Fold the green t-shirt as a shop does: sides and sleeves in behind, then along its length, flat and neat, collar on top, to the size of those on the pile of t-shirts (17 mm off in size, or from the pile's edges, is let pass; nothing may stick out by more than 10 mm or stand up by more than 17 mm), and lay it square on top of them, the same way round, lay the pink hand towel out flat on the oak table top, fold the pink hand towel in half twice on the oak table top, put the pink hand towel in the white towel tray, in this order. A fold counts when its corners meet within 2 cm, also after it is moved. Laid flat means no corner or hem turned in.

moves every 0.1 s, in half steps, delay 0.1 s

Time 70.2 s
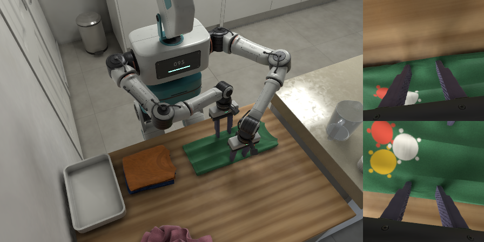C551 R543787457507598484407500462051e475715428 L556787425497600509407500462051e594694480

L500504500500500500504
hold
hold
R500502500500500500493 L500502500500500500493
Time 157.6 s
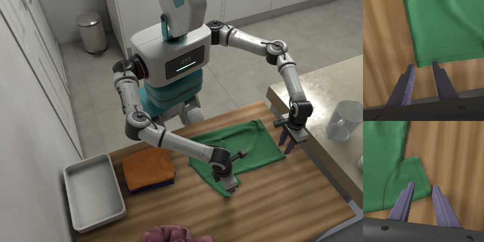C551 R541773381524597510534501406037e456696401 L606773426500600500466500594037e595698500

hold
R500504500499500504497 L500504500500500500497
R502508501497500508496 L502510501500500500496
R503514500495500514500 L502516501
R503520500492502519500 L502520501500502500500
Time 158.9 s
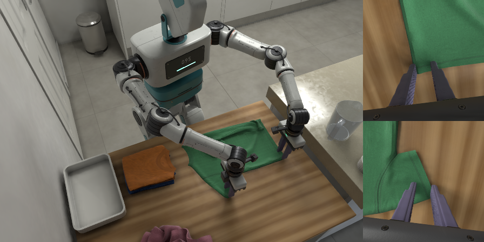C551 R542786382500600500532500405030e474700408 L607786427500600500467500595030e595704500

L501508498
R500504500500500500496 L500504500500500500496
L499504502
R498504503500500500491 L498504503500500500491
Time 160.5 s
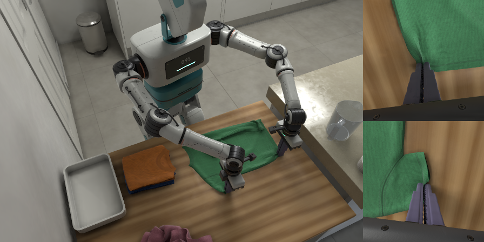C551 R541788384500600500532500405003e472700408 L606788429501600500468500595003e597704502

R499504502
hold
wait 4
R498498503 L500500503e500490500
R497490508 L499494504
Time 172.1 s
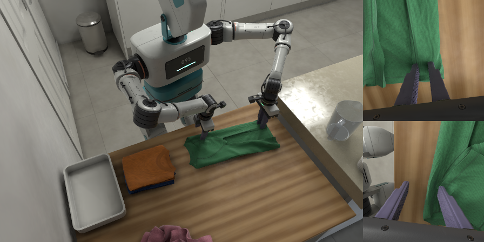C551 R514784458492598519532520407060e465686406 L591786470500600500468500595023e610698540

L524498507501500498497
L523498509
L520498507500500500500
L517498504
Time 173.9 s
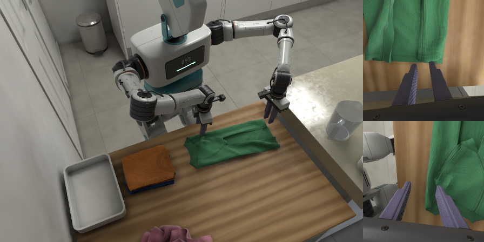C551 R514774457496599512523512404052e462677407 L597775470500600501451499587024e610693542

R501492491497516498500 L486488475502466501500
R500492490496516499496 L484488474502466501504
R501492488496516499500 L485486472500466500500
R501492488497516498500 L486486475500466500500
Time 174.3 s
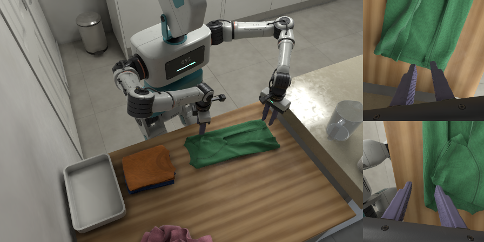C551 R514772455498600509512509401048e460675408 L594772464500600502430498571028e609692536

R501492488497516498500 L486488475503466500500
R501492488497514498497e494482505 L486488475503466500500
R500492490496514499500 L485486472500466500503
R501492491496516499500 L484486474500466500500
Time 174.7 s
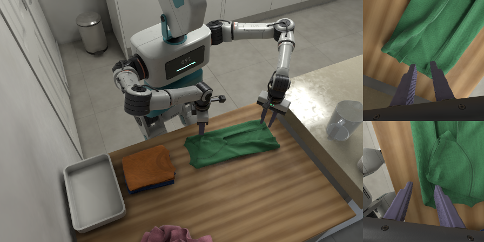C551 R515770453501600507500507400045e458672408 L591769458499600503414498551028e607690529

R501492491497516498500 L486488475500466500500
R501492488497514498497 L487488473500466500500e490488473
R501492488497514498500 L486486475500466500500e488484472
R501490488497516498500 L486486475503466500500
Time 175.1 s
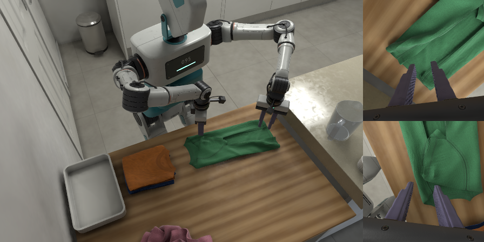C551 R515768450503600503488504401042e457669409 L587766452498600503403498524031e605687522

R500490490496516499500 L484488474502466501500
R500492490496516499497 L485488472500466500503
R500492490497516498500 L486486475500466500500
R501492488497516498500 L486486475501466498500
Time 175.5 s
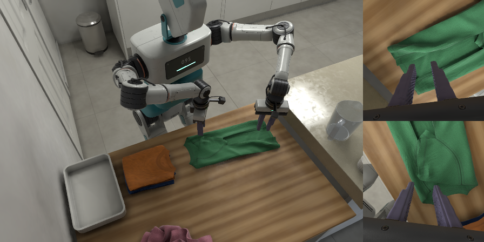C551 R515766448504600500477501403039e456667410 L584763447497600504400497501031e603686517

R500492490496516499500 L484488474501466498500
R500492490496514499497 L486488475500466500500
R501492491497514498500 L487488476500468500500
R501494491497514498500 L486488478502472501500
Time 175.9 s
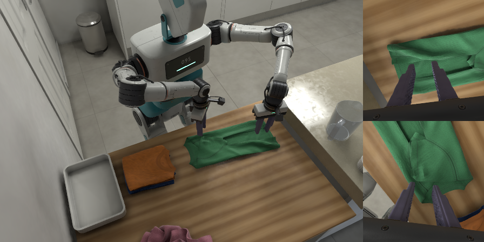C551 R515764446505600497466499406036e455664411 L581760442497600504403498475034e600684512

R500496493497510498500 L490492483502478501500
R501496496498506499500 L494494488500484500500
hold
L500500497500498500500
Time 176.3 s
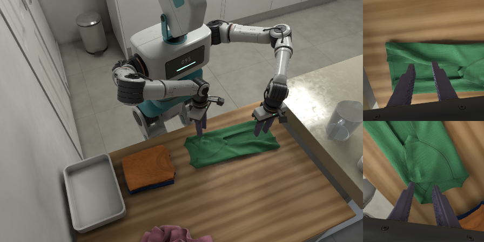C551 R515763444506600494459498409036e454663412 L579758438496600504409498458034e598683508

L500500500
hold
B500500499
B500500491
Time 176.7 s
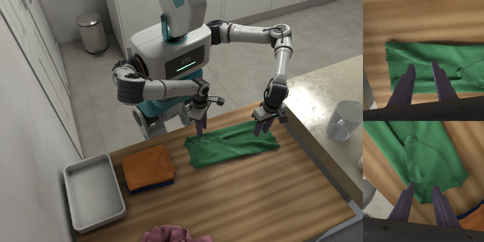C551 R515763444506600494458498409036e454663412 L579758438496600504410498457034e598683508

B500500476
R498500499500502500500 L498500499 B500500459
L497500498 B500500446
B500500437
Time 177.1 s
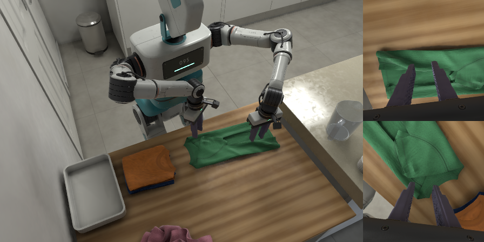C551 R508763441506600494450497413036e447663413 L571758429496600504406498466034e597683500

R498500499 L498500499 B500500433
B500500433
B500500439
B500500449
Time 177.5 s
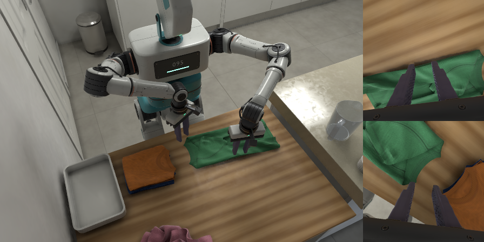C551 R491763436505600493434498425036e426663421 L550758412497600505401498485034e590683476

B500500464
R502500501 B500500481
L504500501
hold
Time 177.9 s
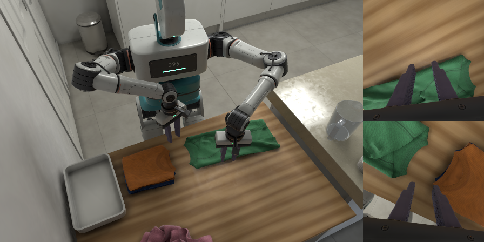C551 R483763435504600492427498432036e415663428 L540758405498600505400498494034e584683463

R502500500
hold
hold
hold
L511502505500498500500
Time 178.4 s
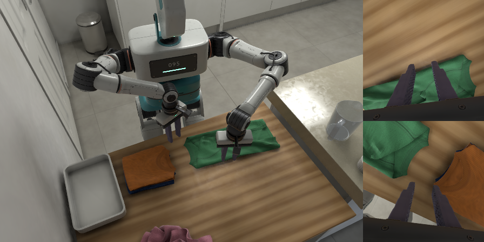C551 R484763435504600492427497432036e415663428 L541758406498600505400498494034e584683464

L525506508500496500500
L542510514498494500500
L555514520498494500500
L565516522498492500500
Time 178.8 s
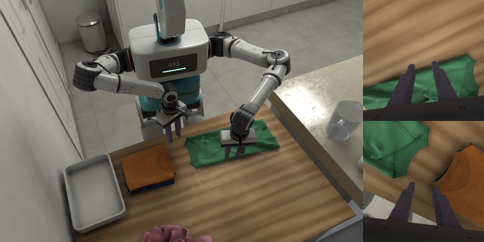C551 R484763435504600492427498432036e415663428 L547760408498600504400498491034e590684469

L568518523499490498497
L568518525500490498500
L568518525500490500500
L570518525498490500500
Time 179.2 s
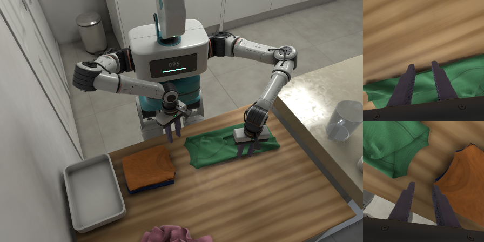C551 R484763435504600492427498432036e415663428 L560763412498600503401499485034e597686475

L570518524499490498500
L568516523499490498500e527506542
L568516523499490498500e524502543
L570516524499490498500
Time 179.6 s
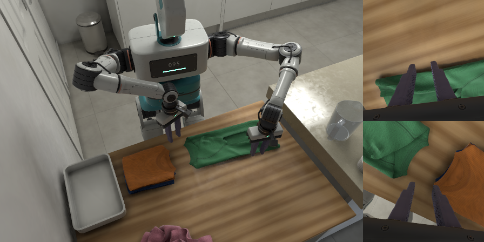C551 R484763435504600492427498432036e415663428 L575767418499600502403499477031e604688485

L570518525498492500497
L568520525498492500500
L566524525499490498500
L560530523
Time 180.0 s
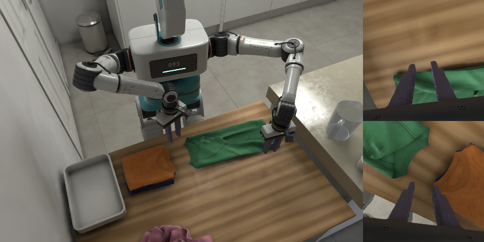C551 R484763435504600492427498432036e415663428 L590771423499600500404499471031e609691495

L556536522
L547542520
L533544516
L518540513
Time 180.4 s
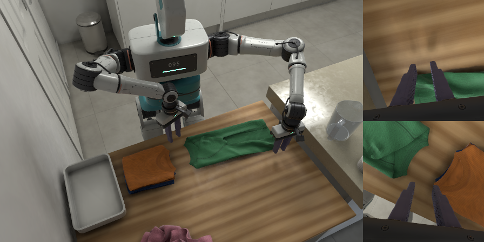C551 R484763435504600492427497432036e415663428 L602778428500600500405500468028e612695501

L504530509
L496516507
L496506509
L494500515
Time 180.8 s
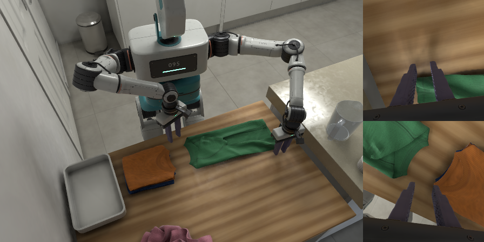C551 R484763435504600492427497432036e415663428 L604785430500600500405500468028e612697502

L493500521
L492500525
L490500524
L490500524
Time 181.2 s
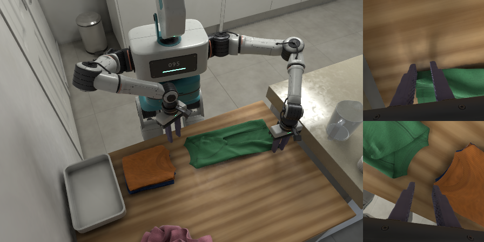C551 R484763435504600492427497432036e415663428 L603785435500600500405500468028e614698507

L491500527
L491502527
L489502526
L490502524e503498521
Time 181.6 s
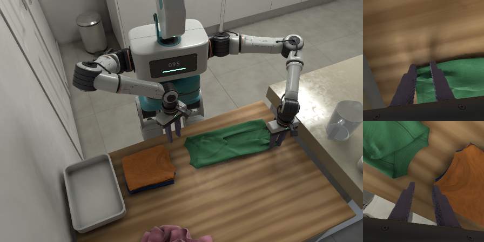C551 R484763435504600492427497432036e415663428 L601785440500600500405500468028e615698511

L491500527e503498523
L491502527e503502523
L491502527e502502525
L491502527
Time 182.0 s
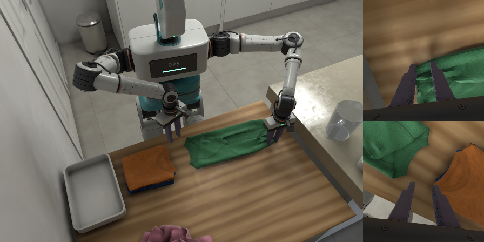C551 R484763435504600492427498432036e415663428 L599786446500600500405500468028e615699516

L491502527
L492500525
L493498521
L494496517
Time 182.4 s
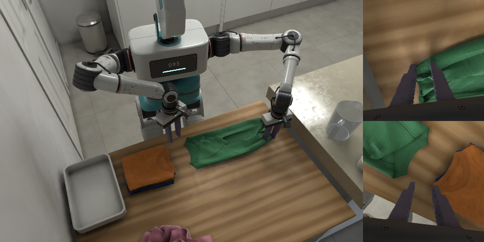C551 R484763435504600492427497432036e415663428 L597786451500600500405500468028e615699522

L495496511
L497486505
L494476501
L487466493
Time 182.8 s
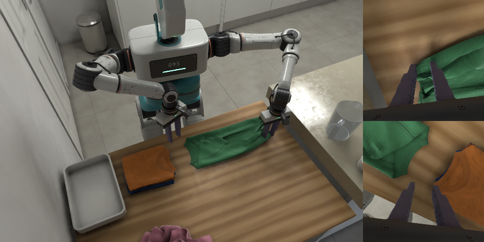C551 R484763435504600492427497432036e415663428 L596784454500600500405500468028e615700524

L479460486500500500503
L468460480
L459466473
L450472467
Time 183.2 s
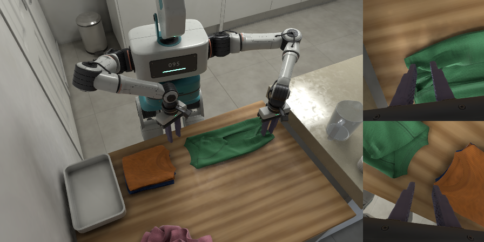C551 R484763435504600492427497432036e415663428 L591776451500600500405500468028e615698522

L443478465
L441482463
L441482463e486476439
L445482466e483474442
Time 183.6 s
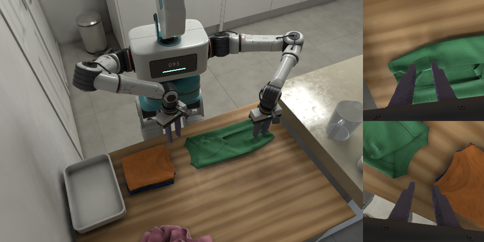C551 R484763435504600492427497432036e415663428 L580771444500600500405500468031e614694510

L450484467500500502503
L461488474
L473492483
L485496492500500500500
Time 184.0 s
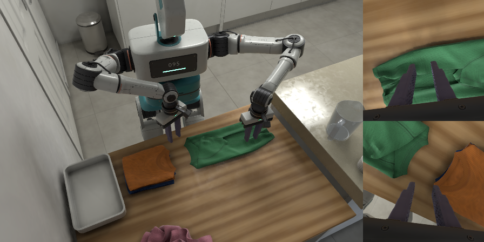C551 R484763435504600492427497432036e415663428 L569768437500600500405500468031e610689499

hold
hold
hold
hold
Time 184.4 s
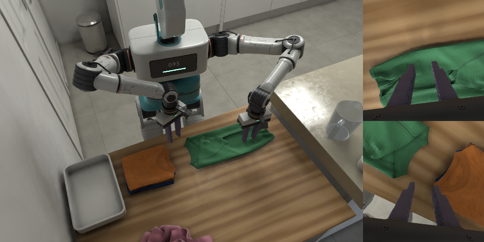C551 R484763435504600492427497432036e415663428 L567767436500600500405500468034e610689497

hold
L506502501500506500500
L511502505500512500500
L517504508500520500500
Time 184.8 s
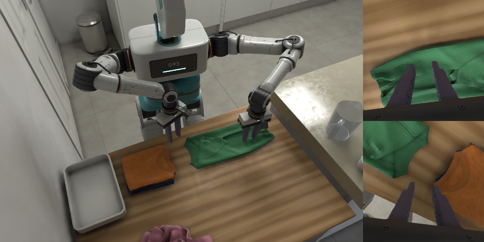C551 R484763435504600492427497432036e415663428 L568767436500600500404500471034e610689497

L520506511501526502500
L524508512501532502500
L528508511501534502500
L530508513502534500500
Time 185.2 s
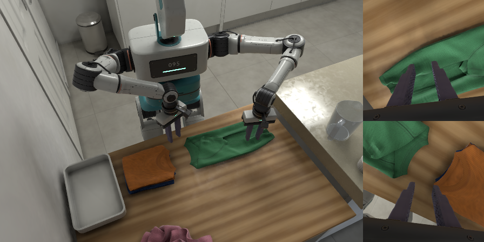C551 R484763435504600492427497432036e415663428 L572769438499600501400499491034e611691501

L530508513502534500500
L528508513502534500500
L528508513500534500500
L528508513500534502500
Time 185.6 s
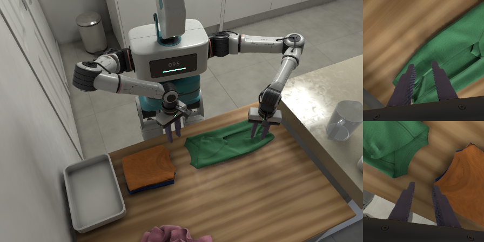C551 R484763435504600492427498432036e415663428 L579770441498600503401498517034e613693506

L528506513501536502500e503500519
L528506513502536500500
L528508513502534500500
L528510513502534500500
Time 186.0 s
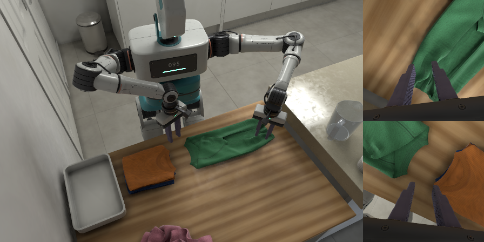C551 R484763435504600492427497432036e415663428 L585772444498600504410497542034e614694510

L528508513501534502500
L528510513501534502500
L528512513501534502500
L526514513503534503500
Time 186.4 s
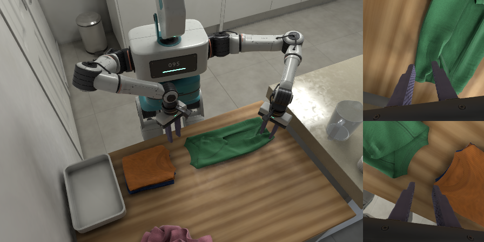C551 R484763435504600492427497432036e415663428 L592775447497600506426494566034e615696515

L526514513503534503500
L528516513503534505500
L526518513503534505500
L520522509501528502500
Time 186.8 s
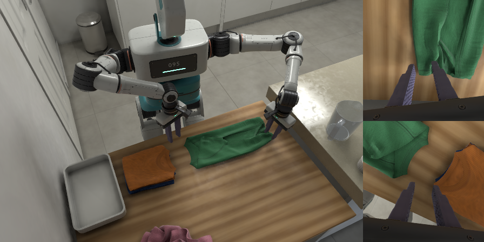C551 R484763435504600492427497432036e415663428 L597777450496600508443491581034e615698516

L515528508502520500500
L509534504500510500500
L504534501
L502530500500500500500
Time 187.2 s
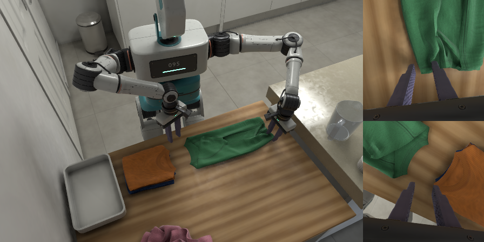C551 R484763435504600492427497432036e415663428 L600784451496599510453490588034e615699517

L500520500
L500512500
L500504500500500500495
L500502502
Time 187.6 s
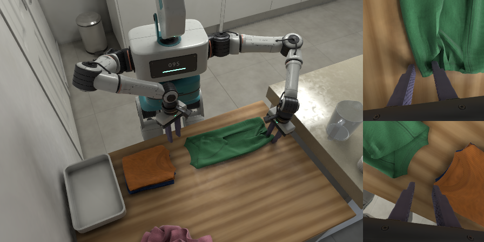C551 R484763435504600492427497432036e415663428 L600787451496599510453489588035e615700516

L497502503500500500490
L497502503
L497502503498500500495
L497502505
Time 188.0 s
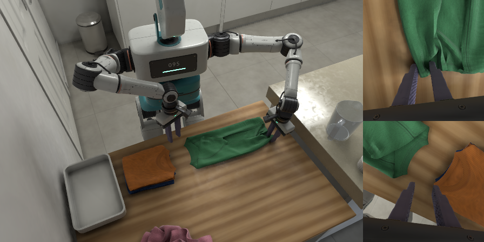C551 R484763435504600492427497432036e415663428 L599787452496599510454489588020e615700516

L499502506500500500495
L498502508
L496502507500500500495
L496502507
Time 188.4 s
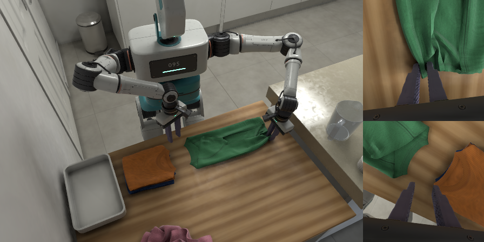C551 R484763435504600492427497432036e415663428 L599787453496599510454490588010e615700517

L497502505500500500495
L497502505500500500495
L499502506
hold
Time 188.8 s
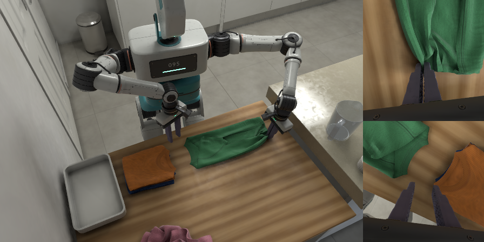C551 R484763435504600492427497432036e415663428 L598787454496599509454490588004e615700518

L499502504
hold
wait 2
L500496502
L500490502502502500500e499490498
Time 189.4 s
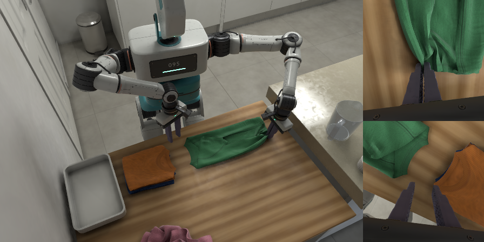C551 R484763435504600492427497432036e415663428 L598787454496599509454490588004e615701519

L498480500500504502500
L499472498500506502500
L500466502500508500500
L497464503500508500500
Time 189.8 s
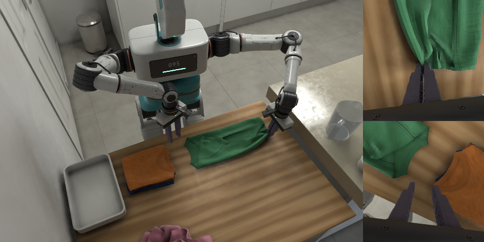C551 R484763435504600492427497432036e415663428 L598781454496599510458490590004e615699520

L495464505500506500500
L494464507500504500500
L494464507500504500500
L496464507500504500500
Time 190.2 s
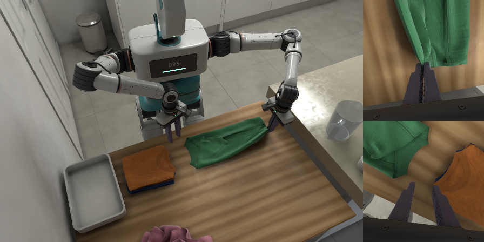C551 R484763435504600492427497432036e415663428 L597774456496599509461490591004e615698522

L496468507502504500500
L494472507501504502500
L495478505500504502500
L497484503
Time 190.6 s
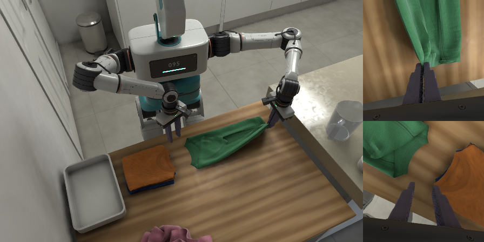C551 R484763435504600492427497432036e415663428 L596767457496599510464490593004e615698524

hold
L500498500
hold
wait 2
L501504496502502500500
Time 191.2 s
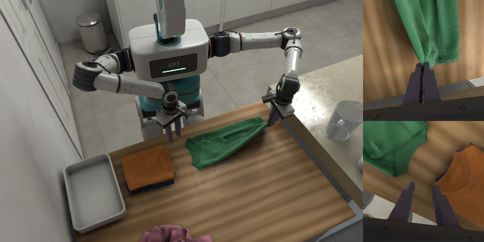C551 R484763435504600492427497432036e415663428 L595766457496599510464490593004e615698524

L504508493
L507512489504500501500
L507516487506500501500
L508520485507500504500
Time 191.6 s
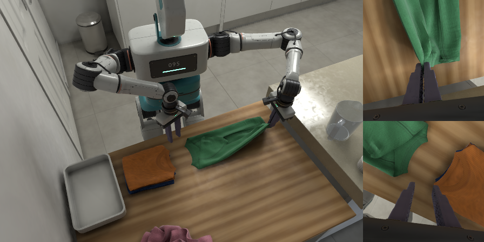C551 R484763435504600492427497432036e415663428 L596767456495599511465488593004e615697522

L509522482507500504500
L511522482507500504500
L508522483507500504500
L508522483508502502500
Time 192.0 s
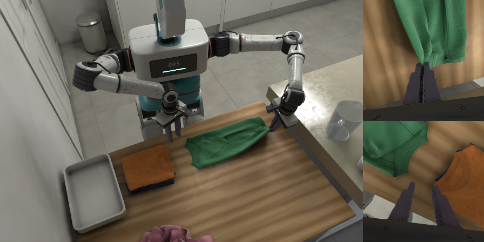C551 R484763435504600492427497432036e415663428 L598772452492598517465481592004e615697514

L508522483510502502500
L508522483509500504500e492496459
L510522484507500504500e491498461
L510522484507502504500e490502458
